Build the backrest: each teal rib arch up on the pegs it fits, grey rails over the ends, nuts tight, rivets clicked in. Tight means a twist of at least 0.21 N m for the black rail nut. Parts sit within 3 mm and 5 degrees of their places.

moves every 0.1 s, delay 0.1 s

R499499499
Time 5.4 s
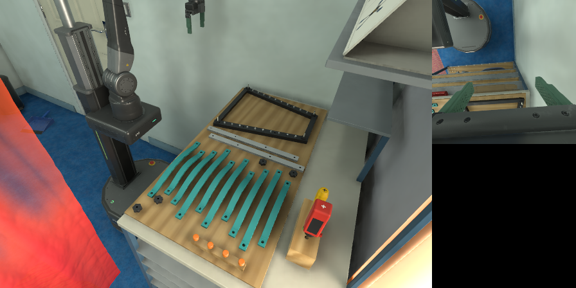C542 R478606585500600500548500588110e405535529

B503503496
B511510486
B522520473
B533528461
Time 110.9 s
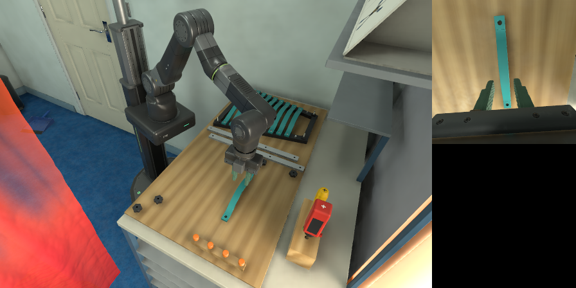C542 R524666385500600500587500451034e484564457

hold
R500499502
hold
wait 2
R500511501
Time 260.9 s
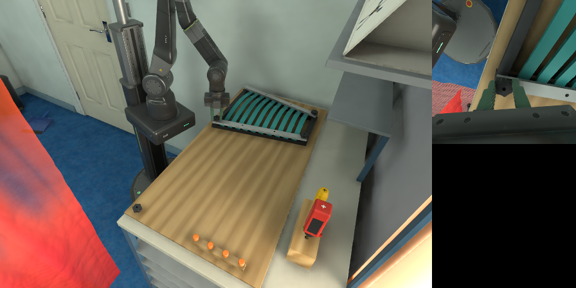C542 R504675486500600500600500490028e463537510

R500499498499520500500
R500499498500520500500
R500499498500519500500
R500499498499519500500
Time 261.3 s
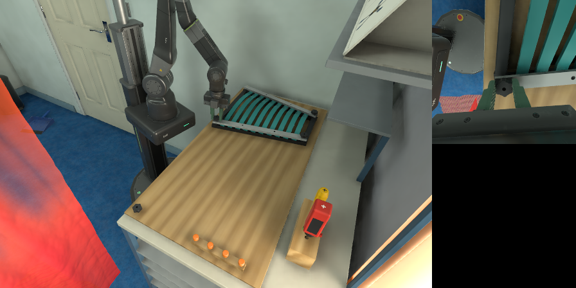C542 R504675486500600500592500462028e463537510

R500499498499519500500
R500499498500519500500
R500499498499519500500
R500499498499519500500
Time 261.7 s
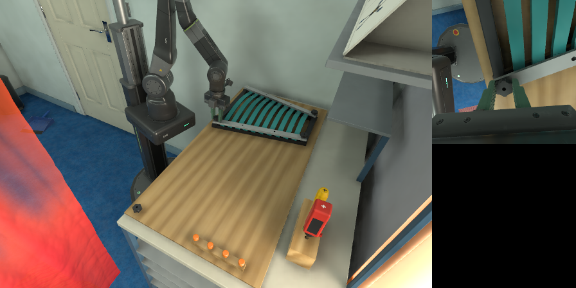C542 R504675486500600500578500437028e463537510

R500499498500519500500
R500499498500519500500
R499499498500518500515
R499499499500511500510
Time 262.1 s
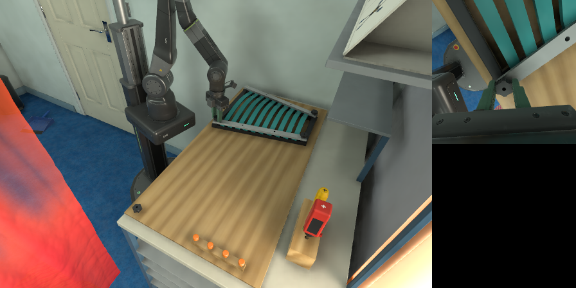C542 R505675486500600500557500418028e463537510

R499499499500504500500
hold
hold
R500500500
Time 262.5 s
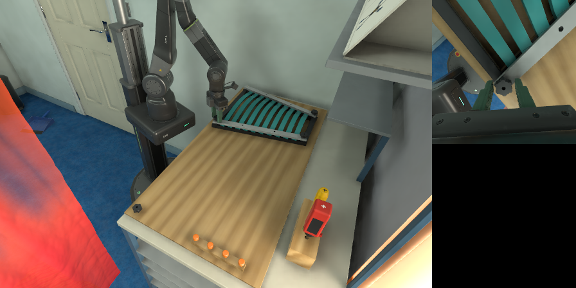C542 R504675486500600500551500414038e463537510

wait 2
R499500500500476500500
R499500500499451500500
R500500500500442500500
R500499500500442500500
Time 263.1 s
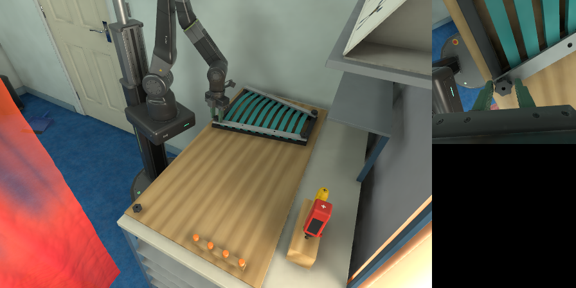C542 R504675486500600500584500446038e463537510

R499499499500441500500
R499500500500441500500
R500500500500441500500
R500500500500441500500
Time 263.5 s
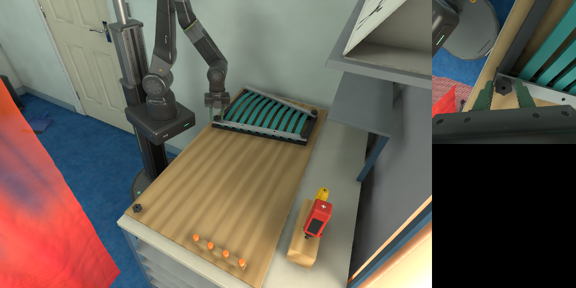C542 R504675486500600500596500529038e463537510

R499500500500442500500
R499500500500442500500
R499499500500441500500
R500499499500441500500
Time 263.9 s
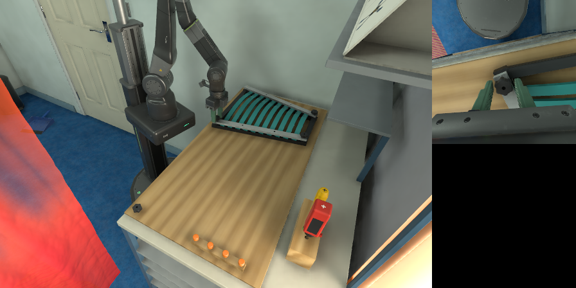C542 R504675486500600500540500592038e463537510

R500500499500441500500
R499500500499441500500
R499500500499441500500
R499500500500442500500
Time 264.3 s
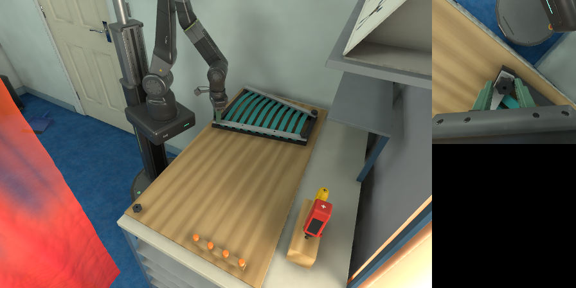C542 R504675486500600500455500589038e463537510

R500500500500442500500
R500499500500441500500
R499499500500441500500
R499500500500441500500
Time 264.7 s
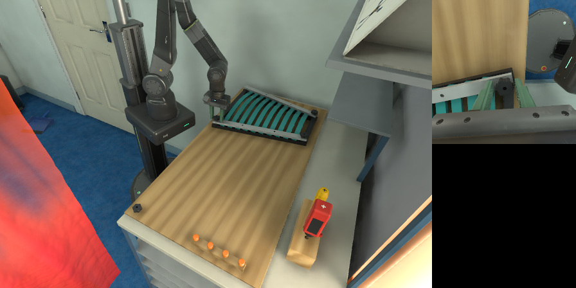C542 R505675486500600500403500523038e463537510

R499500500500441500500
R500500500500442500500
R500499500500442500500
R499500500500445500462
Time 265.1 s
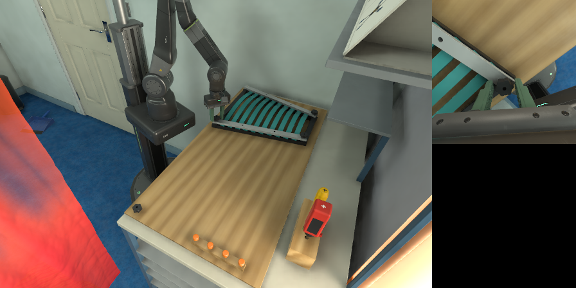C542 R505675486500600500420500440038e463537510

R499500500500465500500
hold
hold
hold
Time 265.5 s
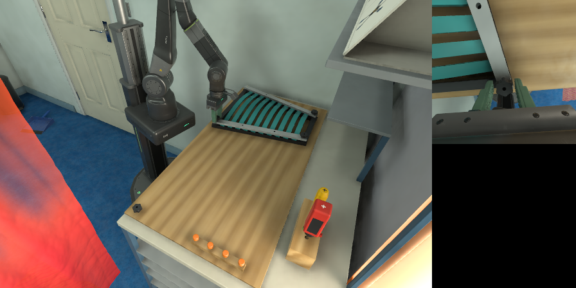C542 R504675486500600500451500413028e463537510

hold
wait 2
R500499500500524500500
R500499500500548500500
R500499500500558499500
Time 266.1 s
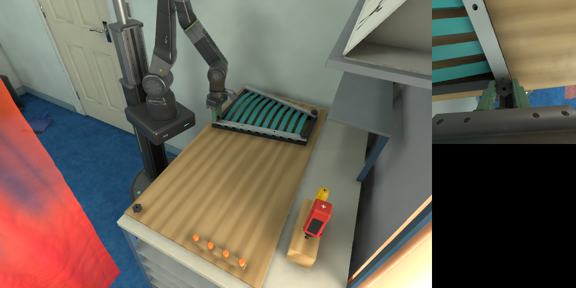C542 R504675486500600500432500427028e463537510

R500499500500558499500
R500499500500558500500
R500499500500559500500
R500499500500559500500
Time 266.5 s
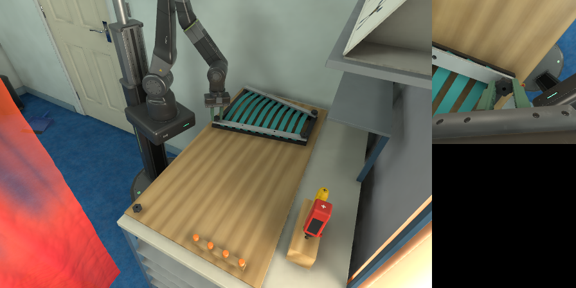C542 R504675486500600500400500504028e463537509

R500499500500559500500
R501499500500559500500
R501499500499558500500
R501499500499558500500
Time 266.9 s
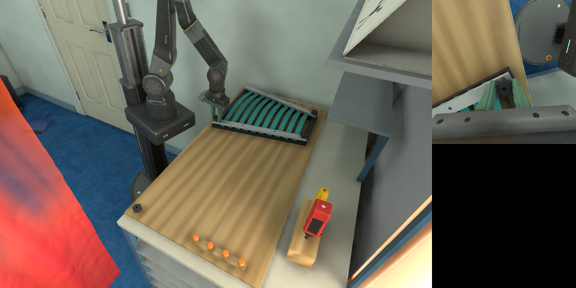C542 R504675486500600500440500580028e463537510

R501499500500559500500
R501499500500559500500
R501499499499558500500
R501499499499558500500
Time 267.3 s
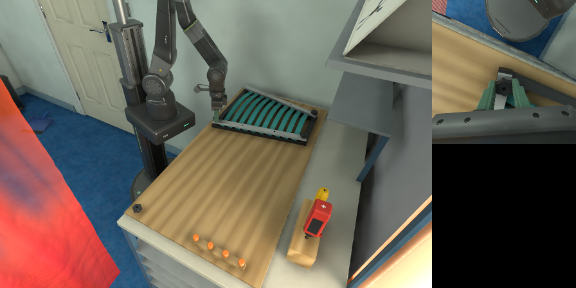C542 R504675486500600500522500598028e463537510

R501499499499559500500
R501499499499559500500
R501499499500559500500
R501499499500558500500
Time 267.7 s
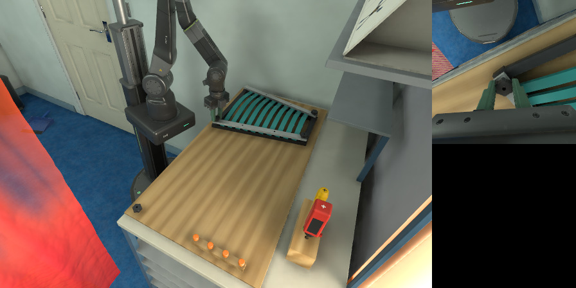C542 R504675486500600500589500546028e463537510

R501499499499558500500
R501499499500559500500
R500499499500559500500
R500499499500559500500
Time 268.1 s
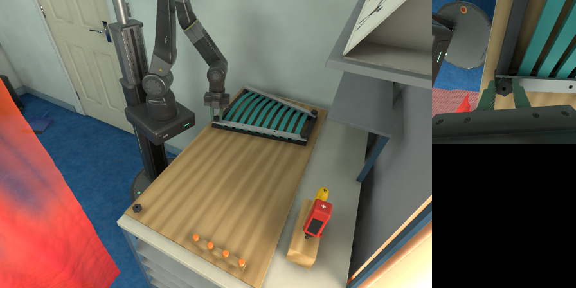C542 R504675486500600500592500462028e464537510

R500499499500555500515
R500499499500534500510
R500499499500512500500
hold
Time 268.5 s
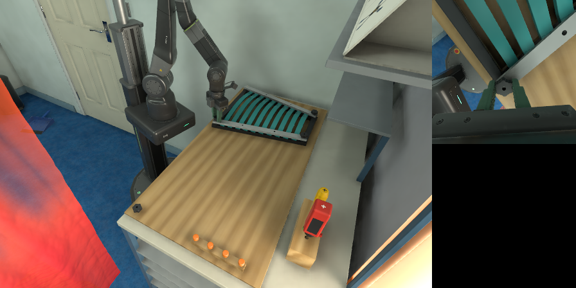C542 R504675486500600500552500415028e464537510

hold
hold
hold
hold
hold
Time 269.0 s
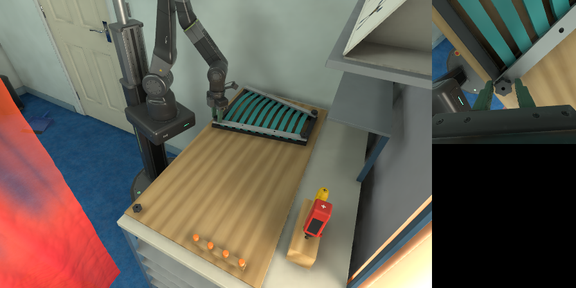C542 R505675486500600500552500415038e463537510

R499499500500476500500
R499499500500452500500
R499500500500442500500
R500500500500441500500
